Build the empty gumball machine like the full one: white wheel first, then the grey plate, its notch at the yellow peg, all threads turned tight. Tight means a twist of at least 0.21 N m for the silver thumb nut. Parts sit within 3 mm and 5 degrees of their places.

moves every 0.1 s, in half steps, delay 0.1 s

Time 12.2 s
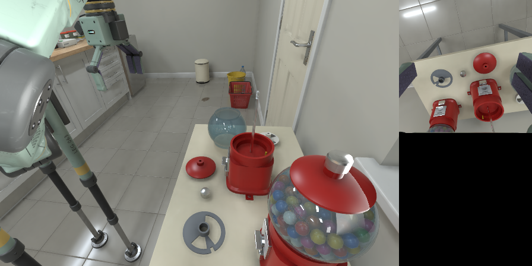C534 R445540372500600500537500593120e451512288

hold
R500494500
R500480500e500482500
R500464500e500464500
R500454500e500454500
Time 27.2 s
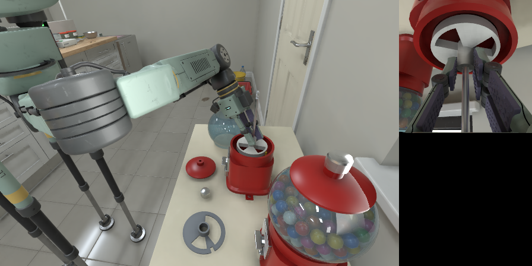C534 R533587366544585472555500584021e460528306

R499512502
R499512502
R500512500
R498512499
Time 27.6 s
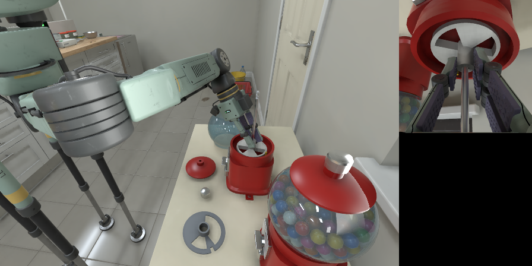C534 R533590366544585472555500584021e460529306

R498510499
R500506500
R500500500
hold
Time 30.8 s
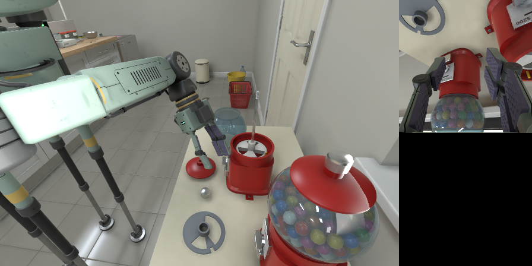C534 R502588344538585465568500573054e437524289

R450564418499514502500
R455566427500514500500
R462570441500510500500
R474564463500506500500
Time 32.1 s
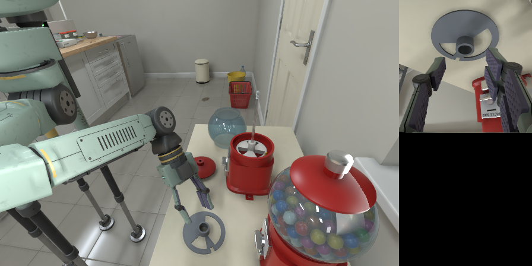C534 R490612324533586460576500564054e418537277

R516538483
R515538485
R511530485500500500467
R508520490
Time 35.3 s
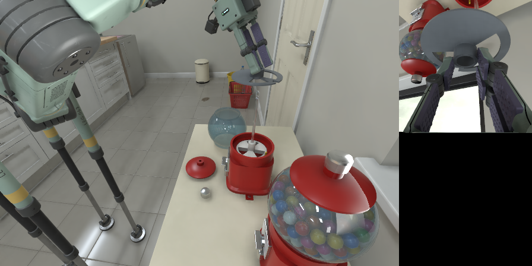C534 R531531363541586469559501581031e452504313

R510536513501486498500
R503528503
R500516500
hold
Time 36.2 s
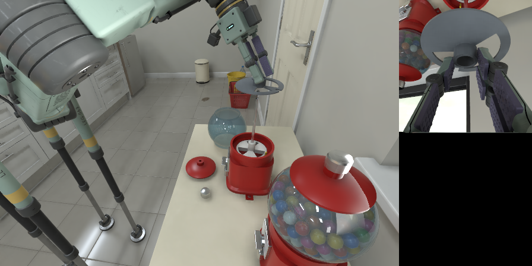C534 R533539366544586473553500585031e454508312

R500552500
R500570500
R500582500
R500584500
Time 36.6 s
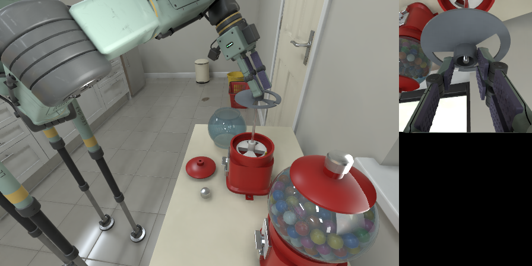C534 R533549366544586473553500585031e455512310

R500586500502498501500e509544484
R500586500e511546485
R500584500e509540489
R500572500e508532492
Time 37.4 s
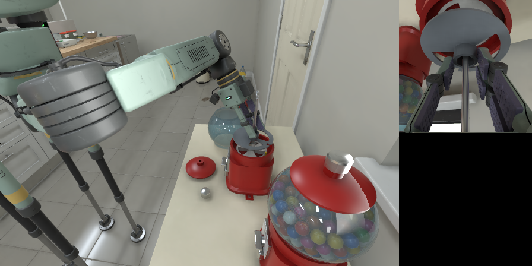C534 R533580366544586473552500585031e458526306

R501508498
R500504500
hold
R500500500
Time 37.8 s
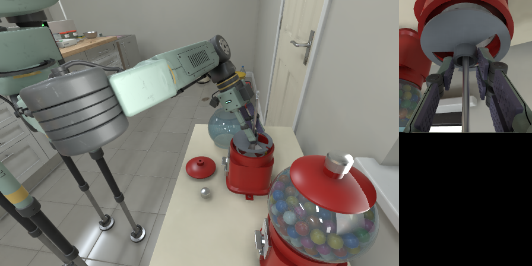C534 R533582366544586474552500585031e458527305

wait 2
R500504500
R502508501
R502512501
R500512500
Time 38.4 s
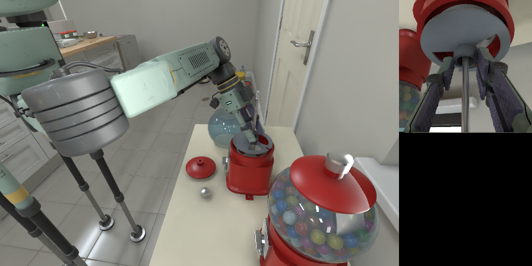C534 R533583366544586473552500585031e459527305

R498512499
R500500500
hold
hold
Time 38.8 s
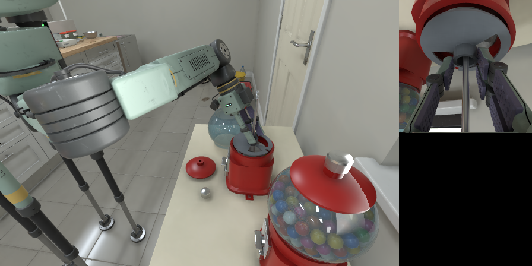C534 R533584366544586473552500585031e459528305

hold
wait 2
R498498499498500499500
R497496501497500497500
R497496501498500495500
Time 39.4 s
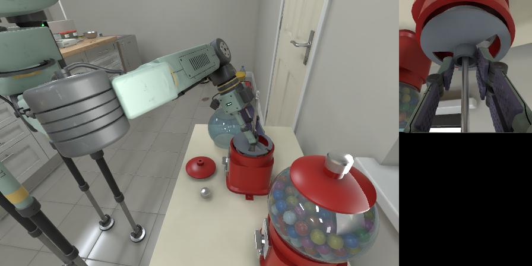C534 R533583366544586473552500585031e459528305

R500502500
R500508500
R500512500
R500512500
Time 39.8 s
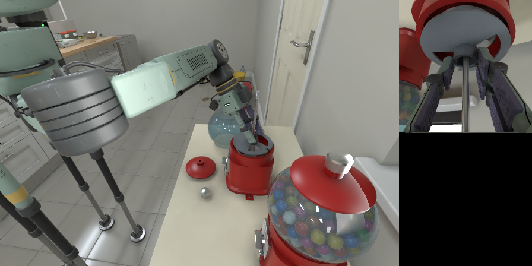C534 R533584366546584472552500585031e459527305

R500512500
R500512500
R500512500
R500512500
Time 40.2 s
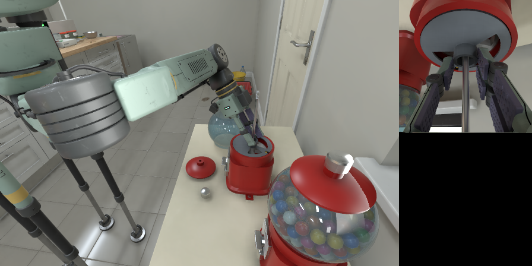C534 R533586366546584472552500585031e459528305

R500512500
R500512500
R500512500
R499510502
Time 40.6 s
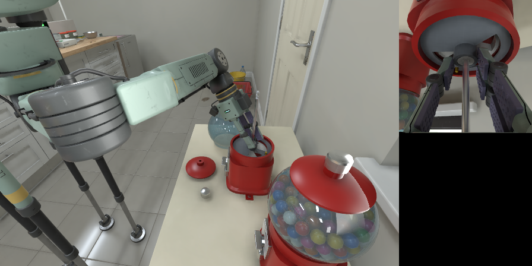C534 R533589366546584472552500585031e459530305

R500500500
hold
hold
hold
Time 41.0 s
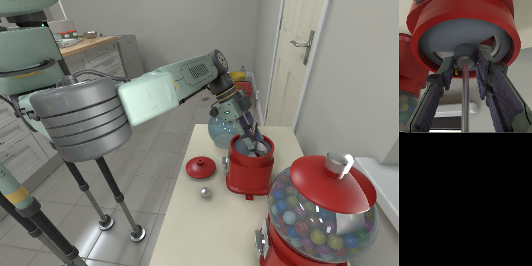C534 R533589366546584472552500585031e459530305

hold
hold
R500500500500500500517
hold
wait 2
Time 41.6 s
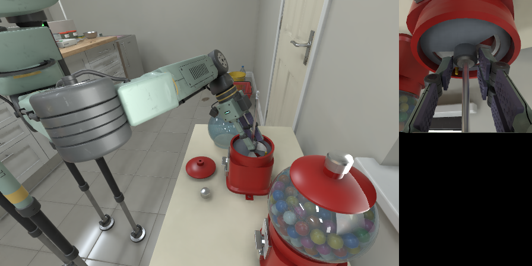C534 R533589366546584472552500585037e459530305

hold
hold
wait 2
R495488502
R489472506
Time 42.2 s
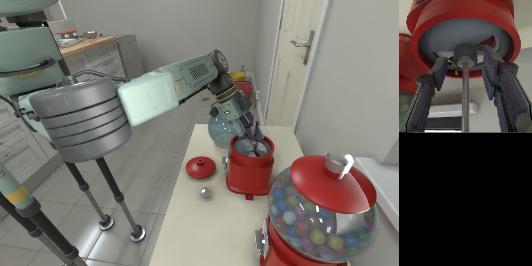C534 R533589366546584472552500585048e459530305

R479446513
R470426520498500499540
R461418525497500501540
R457424530501498503540
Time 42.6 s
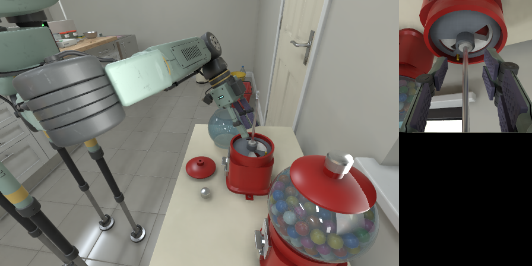C534 R528577369547584472552500586051e458524306

R463444541504492506540
R474468552505486509540
R490496565506480516540e528512527
R497514575509474521540e537526531
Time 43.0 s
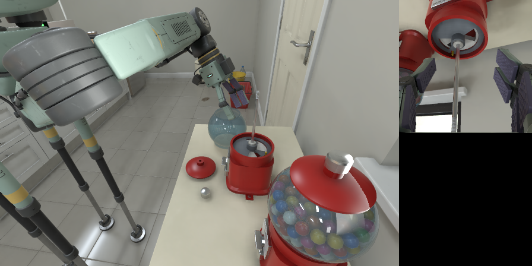C534 R521567378544587477546500589084e457518309

R496522576510472524532
R491522574510474524500
R484518574509474525500
R482514570506474526500
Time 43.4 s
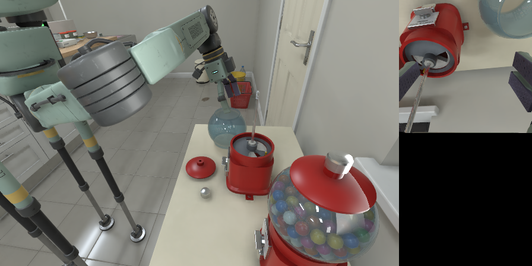C534 R520571394532594491528500596118e465523316

R479510571506474528500
R482506575506474528500
R489500573504476528500
R493502569503478525500
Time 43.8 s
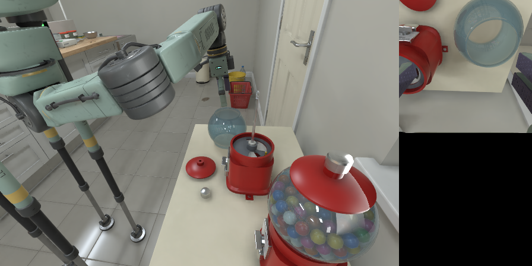C534 R516572409513599499509500600120e472527326

R497518555500484520500
R500534537499490513500
R500536520500494506500
R501528509
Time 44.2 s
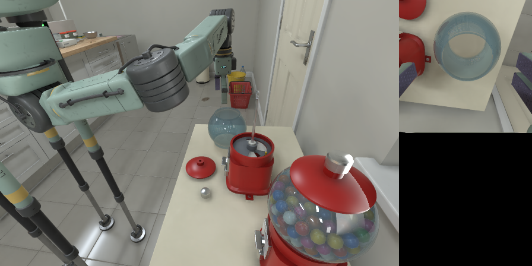C534 R516577419500600499498501600120e478530338

R500514500
hold
R500500500
hold
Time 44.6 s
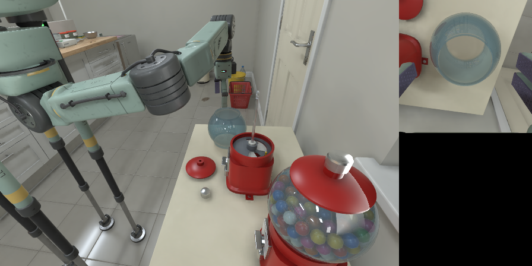C534 R516579420500600499498501600120e478532339

R502502501
R509510499
R515520500
R522538500
R524550499
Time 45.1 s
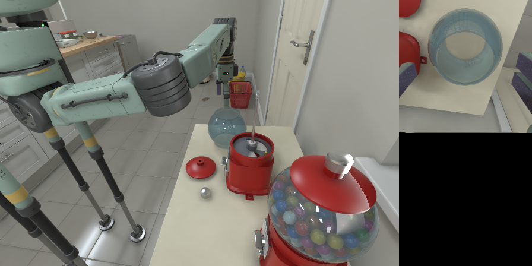C534 R518582420500600499498501600120e479533339

R518554499
R507546499
R500530500
R500516500501500498478
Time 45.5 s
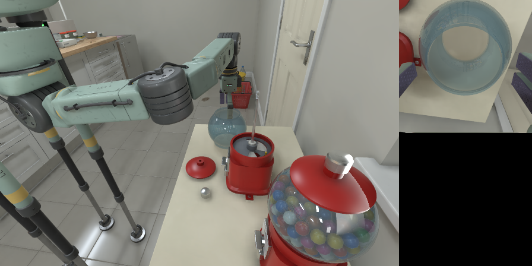C534 R521593420500600499498501600120e480538340

R500508500
R501506498
hold
hold
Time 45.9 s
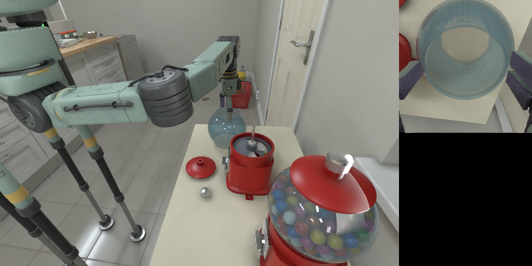C534 R521594420500600500498500600104e480539339

hold
hold
R499500502500500500494
hold
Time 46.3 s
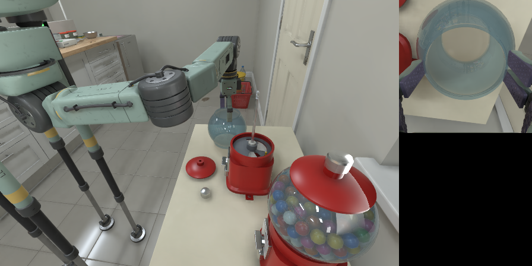C534 R521594420500600500498500600102e480539339

hold
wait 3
R500486500
R499470497
R496442490501496498500
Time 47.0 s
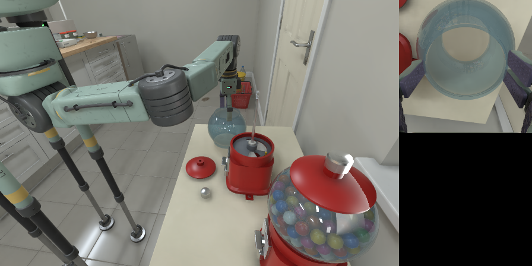C534 R521593420500600499498501600102e480539340

R491418481502492496500
R484406465501486492500
R477404451500482489500
R473408441500480489500e468466441
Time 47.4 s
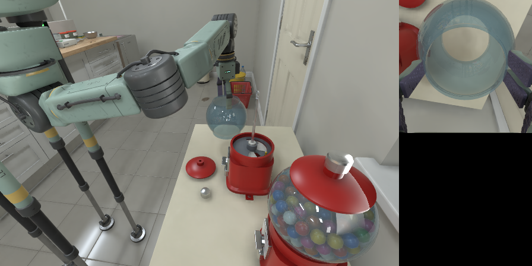C534 R518576414505600501490500600102e477532335

R471408440502480490500e464468440
R471408445502482490500
R475402451501486492500
R478398454500492494500
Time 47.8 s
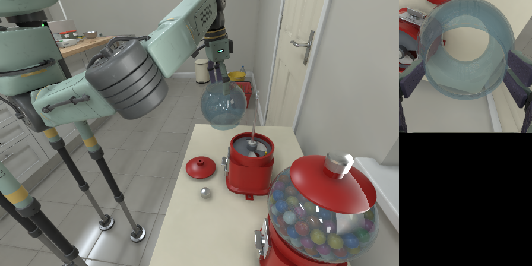C534 R512557403512599503477500597102e470524323

R483396458500496494500
R483396463500498494500
R485394463502498494500
R488394460502500496500
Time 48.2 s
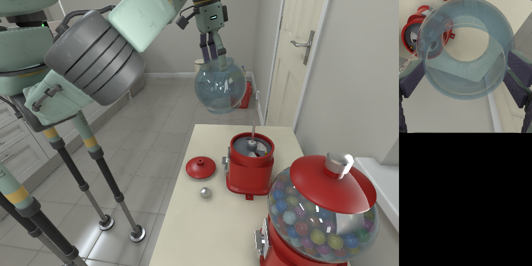C534 R508535394517599504474500596102e463515318

R494398456500500496500
R506402450500498494500
R518412440500498494500
R538440429502498494500
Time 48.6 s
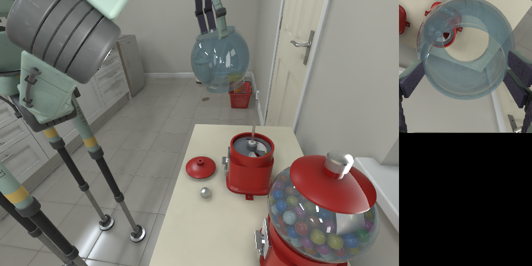C534 R508514384520598506472500596102e457506317

R555466425502496494500
R566494424500496496500
R568516431499496497500
R556538450498496499500
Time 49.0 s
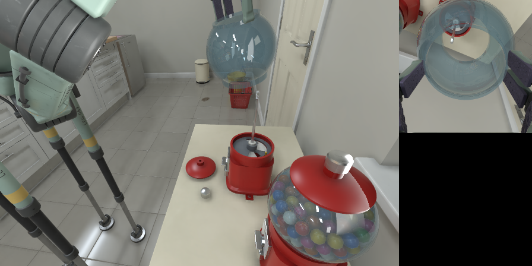C534 R519509369522597507470500595102e455505315

R539554473498498506500
R530572495495500513500
R529590508493500521500
R531602513493500523500e534532523
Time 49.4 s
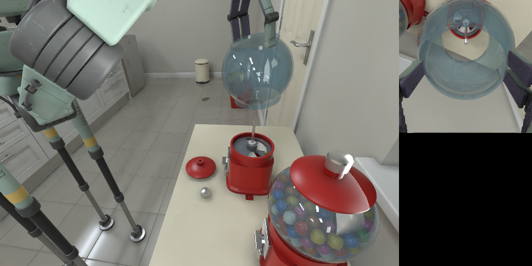C534 R528521364516599505468500595102e458511314

R530604512493500523500e529524525
R521598507494500515500e517528507
R512592503
R504572502
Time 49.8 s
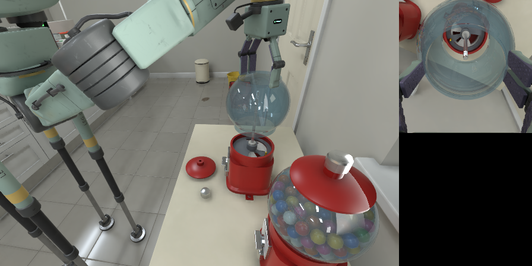C534 R533543366502600500468501595102e464517318

R500548500501500498500
R500528500
R500516500
R500510500
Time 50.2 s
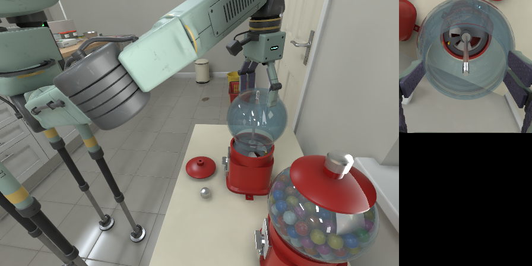C534 R534553366503600500468501595102e464523315

R500506500
hold
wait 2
R498500499
R498504499501500503500e498492499
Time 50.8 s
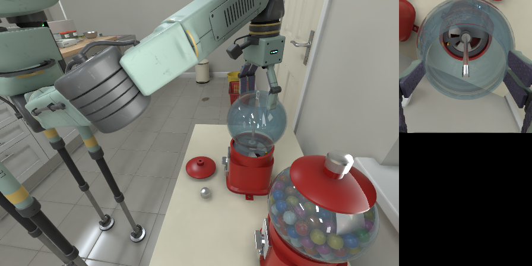C534 R534554366503600500468500595102e464524314

R498508499500500504500e496488500
R498510499e496486500
R498512499e494492498
R498510499
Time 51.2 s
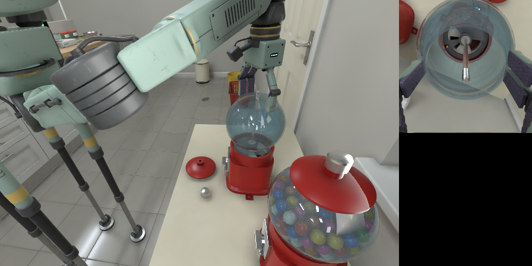C534 R533556366501600500468500595102e464523314

R500508500
R502508501
R500510500
R500510500
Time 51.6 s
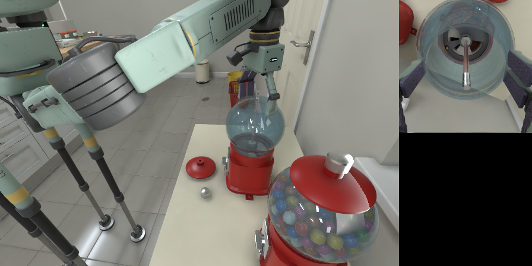C534 R533558365501600501468500595102e463523313

R500510500
R500510500
R500508500
R500498500
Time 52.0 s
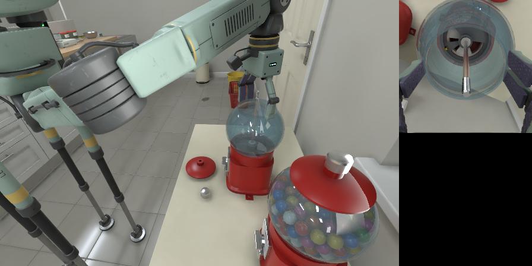C534 R533561366501600500468500595102e463524313

hold
hold
hold
hold
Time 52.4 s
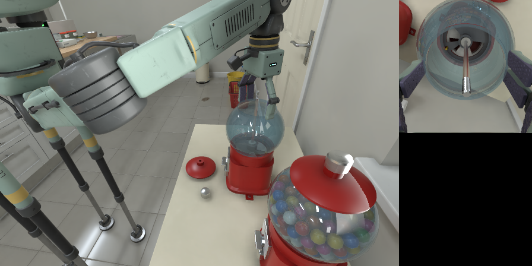C534 R533561366501600500468500595102e463524313

hold
R500500500500500500516
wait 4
R498500499
hold
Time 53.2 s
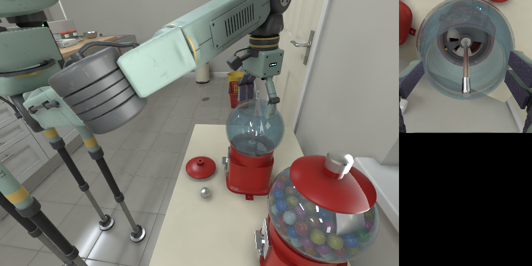C534 R533561366501600500468500595108e463524313

hold
hold
hold
R500486500
R500468500
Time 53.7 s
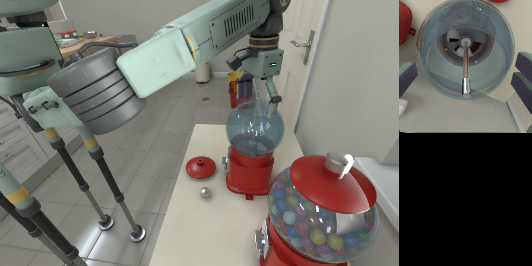C534 R533561365501600500468500595118e463524313

R500440500
R499418502500502500460
R494410510499508497460
R485418520500516496460
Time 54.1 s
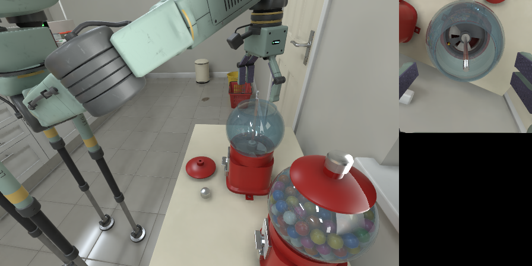C534 R533547366501600501469500595115e463519316

R474438530500526494460
R465462537501534492460
R456490544500538494460
R450512548502538496464
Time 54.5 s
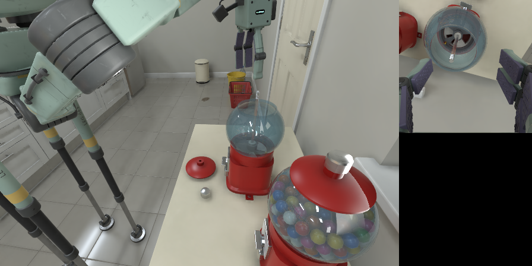C534 R527536372506600500489501599082e461511318

R442534550502538501500
R435550553501538503500
R432566550501538503500
R432578543501536503500
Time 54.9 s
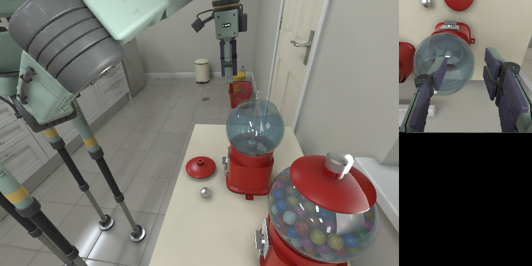C534 R515544383507600499516500599051e458509316

R439588527501532498500e497526475
R442598515500528496500e502544470
R451602499497524492500e497542466
R457604489496522490500
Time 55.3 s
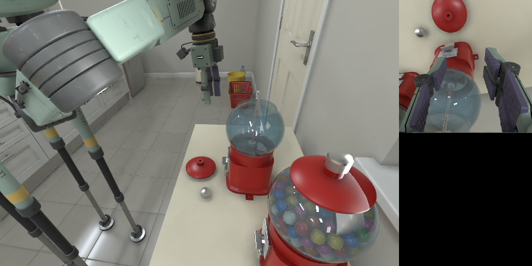C534 R502563388509600496538500593051e457514311

R463602480496518488500
R465604475494514489500
R470606472494512489500
R473604476494512489500
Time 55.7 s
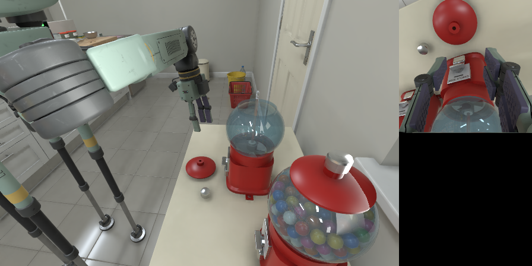C534 R494585384517598490549500587051e455520305

R478592480495510491500
R484580487496506494500
R492554494
R497534497
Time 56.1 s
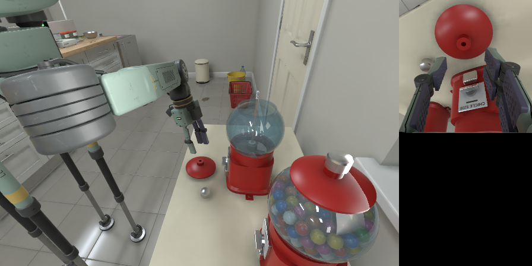C534 R490604380522597486554500584051e456525303

R500516500
R500506500
hold
hold
hold
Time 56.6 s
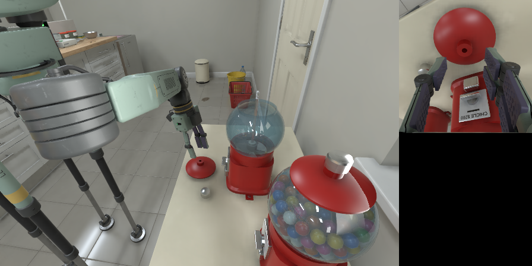C534 R490607380522597486554500584051e456527303

R503508499
R503518497
R507534494
R509542493
R509542493
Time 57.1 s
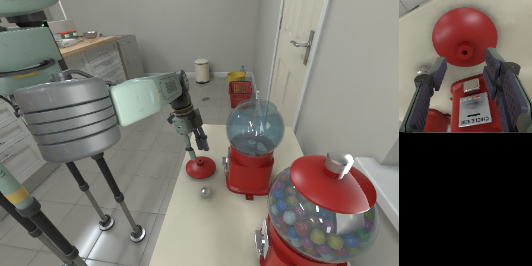C534 R491610380522597486554500584051e457529303

R509534495500500500465
R506522496
R503514499
hold
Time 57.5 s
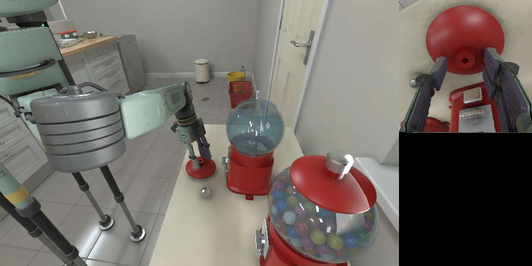C534 R493617378521597486554500584046e458533303

R500502500
hold
hold
R500488500
